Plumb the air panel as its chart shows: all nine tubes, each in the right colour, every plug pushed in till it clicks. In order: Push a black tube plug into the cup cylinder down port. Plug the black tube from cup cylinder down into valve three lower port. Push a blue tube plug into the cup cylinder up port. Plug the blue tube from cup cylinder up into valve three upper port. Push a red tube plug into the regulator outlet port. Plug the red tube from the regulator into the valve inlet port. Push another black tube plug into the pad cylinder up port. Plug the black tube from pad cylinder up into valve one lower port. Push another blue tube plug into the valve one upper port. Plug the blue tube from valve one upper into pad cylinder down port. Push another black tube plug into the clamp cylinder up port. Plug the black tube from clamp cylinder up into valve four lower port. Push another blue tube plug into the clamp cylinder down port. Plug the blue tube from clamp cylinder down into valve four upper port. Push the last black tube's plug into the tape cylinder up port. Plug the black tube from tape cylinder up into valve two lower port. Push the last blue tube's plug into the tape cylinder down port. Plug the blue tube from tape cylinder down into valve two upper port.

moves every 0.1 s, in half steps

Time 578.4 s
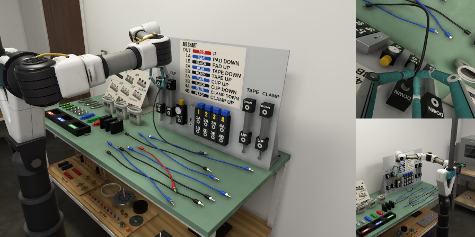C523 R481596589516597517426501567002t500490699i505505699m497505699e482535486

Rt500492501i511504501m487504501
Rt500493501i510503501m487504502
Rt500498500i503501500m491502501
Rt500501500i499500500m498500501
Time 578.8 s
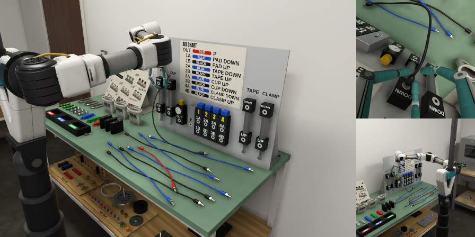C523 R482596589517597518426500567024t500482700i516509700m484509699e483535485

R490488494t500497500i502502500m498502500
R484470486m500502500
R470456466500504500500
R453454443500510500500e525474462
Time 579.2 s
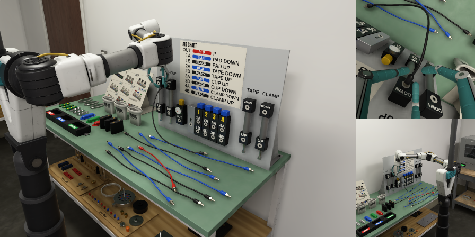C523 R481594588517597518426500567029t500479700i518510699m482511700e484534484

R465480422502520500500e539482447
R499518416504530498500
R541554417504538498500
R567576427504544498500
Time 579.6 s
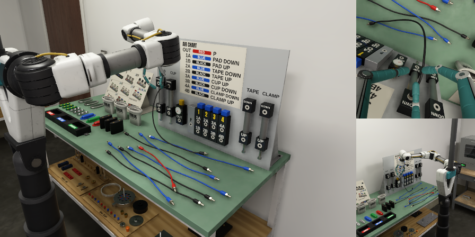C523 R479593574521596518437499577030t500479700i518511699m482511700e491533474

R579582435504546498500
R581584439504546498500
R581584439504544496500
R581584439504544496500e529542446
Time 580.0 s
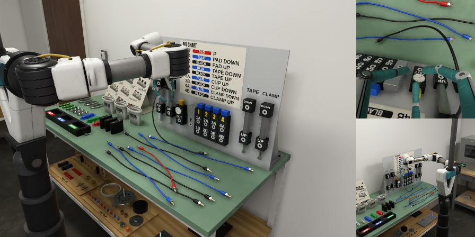C523 R493607564526596514459498591030t500479700i518511699m482511700e498541464

R581584439504546496500
R583582441504546496500
R581582441506546496500
R583582441506546496500
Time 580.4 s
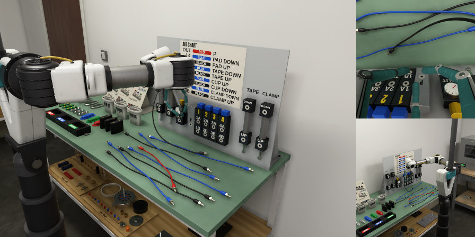C523 R508622553530595509484496599030t500479700i518511699m482511700e502548456

R583584441506546496500
R583584443504544496500e509540462
R579590445504542496500
R573594453504538496500
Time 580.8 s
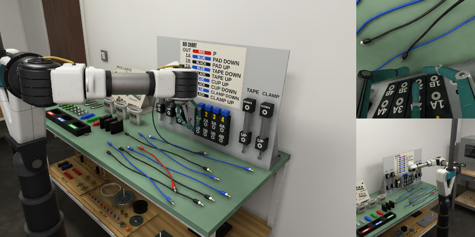C523 R523636543534594503510493599030t500479700i518511699m482511700e504555450

R559594463504530496500
R544586475
R526562488
R510534496
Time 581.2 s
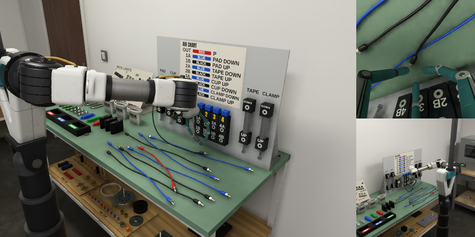C523 R532651538535594500523492597030t500479700i518511699m482511700e503563448

hold
hold
R496498500500500500500
hold
R498500500
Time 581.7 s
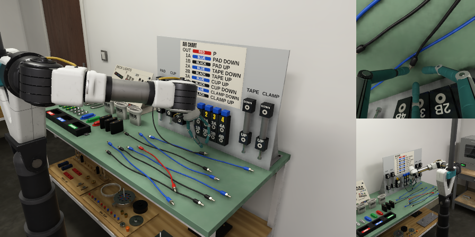C523 R532653538535594500523491597030t500479700i518511699m482511700e503564448

R494512498500494496500
R490526494500488492500
R488536494498484490500e498516494
R492538494498486490500e498514498
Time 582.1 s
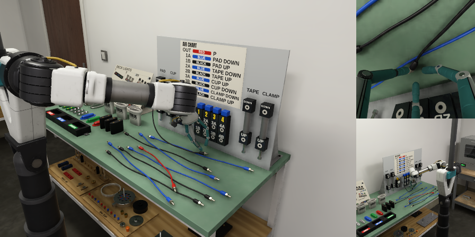C523 R532657537539592502516491598030t500479700i518511699m482511700e503566448

R494536498
R496536502
R498524512
R500514522
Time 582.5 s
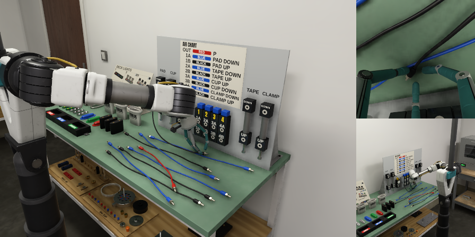C523 R532663538540591502514491599030t500479700i518511699m482511700e502568449

R500502520
R498500514
R500502502
R502504498
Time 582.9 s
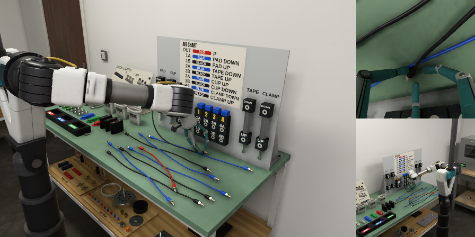C523 R532663540541591502514492599030t500478699i518511699m482511700e501569451

R502504496
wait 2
Ri501500500
hold
R500502498500498496500
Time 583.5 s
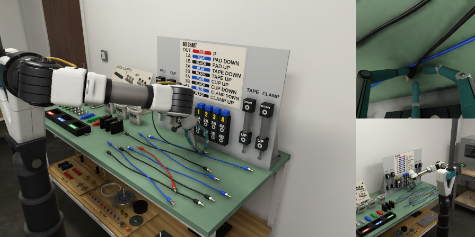C523 R532663540541591502513491599029t500479699i518511699m482511700e501569451

R500504496500492488500
R500504496498490486500t500504501i497498501m504497500
R500506496
R500506498500498494500t500504500i497498500m504497500
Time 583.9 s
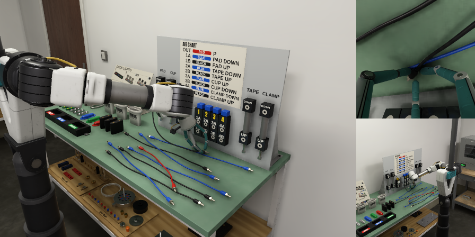C523 R533663540546589504509492599022t500483700i515509700m485509700e501569451

R500508498t500506500i496497500m505497500
Ri496497500
R498508498i496497500m505497500
R498508500t500501500i499499500m501499500
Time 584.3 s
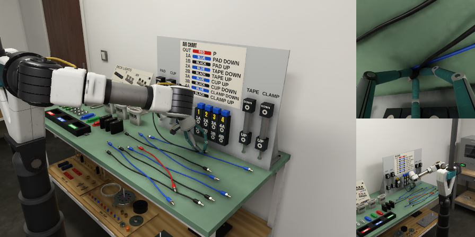C523 R533663540547588504509491599015t500486700i513508700m489507700e501569451

Rt500510497i487492495m513492495
Rt500520493i476486489m524486489
Rt500526489i469481483m531482483
R498502500t500524490i474483486m524483486
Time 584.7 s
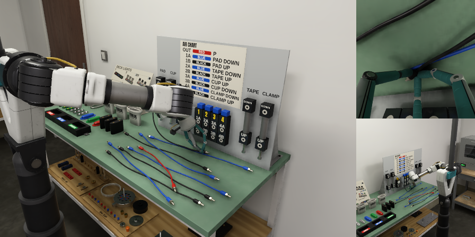C523 R533663540547588504509491599007t500488699i506507698m497507697e501570451

R498494500t500521492i480485489m518485490
R498484500t500522492i479484489m519484489
R498470498t500523491i477483487m521483488
R496456498t500521492i479484489m519484489
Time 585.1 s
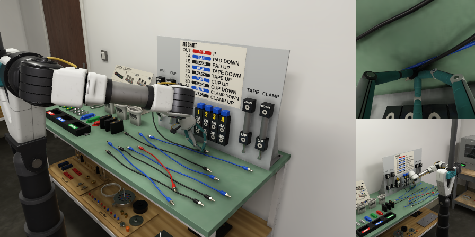C523 R533661540547588504509491599007t500488698i506508698m497507697e501569450

R496444498t500517494i483486492m515486492e510468492
R496450500e508470496
R496466500t500518494e504482500
Ri483486491
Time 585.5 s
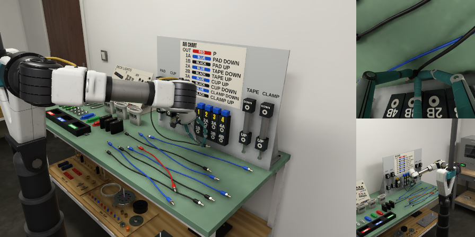C523 R533654540547588504509491599007t500488699i506508698m497507698e503564449

hold
hold
hold
R496482496498486498500
R496470492498472498500
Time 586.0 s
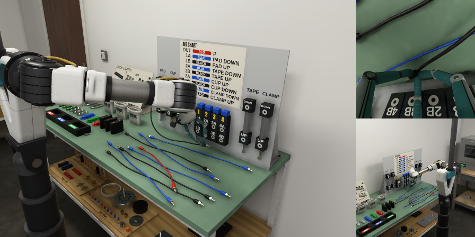C523 R533654540547588504507491599007t500488699i506508698m497507698e503564449

R494460486498458498500
R492462478498452498500
R490468472496450496500
R488474466496450496500
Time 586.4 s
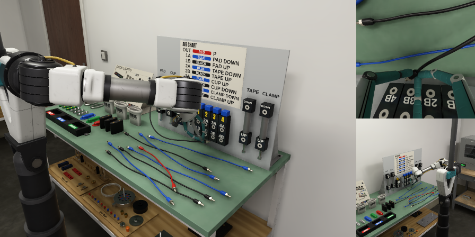C523 R532648537545588516478493597007t500488699i506508698m497507698e506560439

R485478464496450496500e513478426
R485482462496450496500e511476422
R485482462496450496500
R489486464496450496500
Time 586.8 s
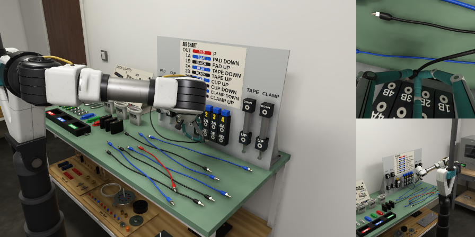C523 R530645532541587527451496587007t500488699i506508698m497507698e508556426

R500488472498450496500
R510494484496448498500
R520498500496448498500
R526502516496452498500
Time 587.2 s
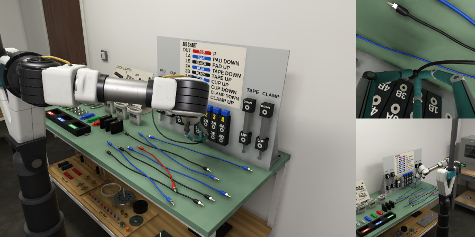C523 R531644530533587536428499569007t500488699i506508698m497507698e508554417

R530506526498464498500
R528508530500478498500
R520506524
hold
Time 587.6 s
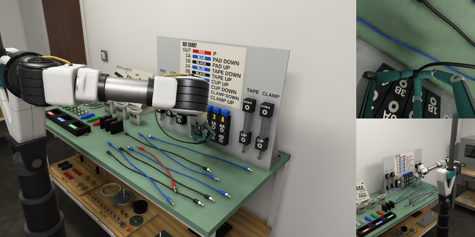C523 R536646534529587540420500559007t500488699i506508698m497507698e508554418

hold
hold
hold
R500498502502492498500
R504498506504486496500e500496492
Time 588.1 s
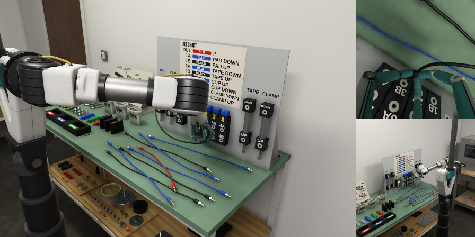C523 R536646535529587540419500559007t500488699i506508698m497507698e508554419

R508498508
R508496510
R506498512502498498500
R506498512
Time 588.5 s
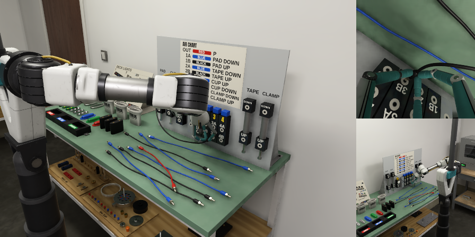C523 R538646536528586543416500554007t500488699i506508698m497507698e508553419

R506498512
R510496514
R510496514
R510496514t500520492i480484489m518486490
